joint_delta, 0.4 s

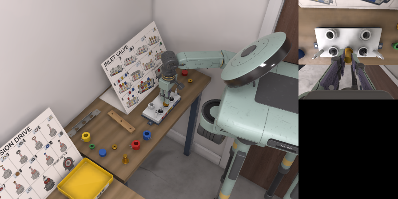R joints 104 100 -71 133 -70 97 -133, 494 -189 848, 0 0 -100, -25 -97 0, 17. Torso joints 549. Base. Camera 175 967 2178, 22 -63 -75, -94 -35 2

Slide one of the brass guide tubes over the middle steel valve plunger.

R501494489505489495501491 B500500500
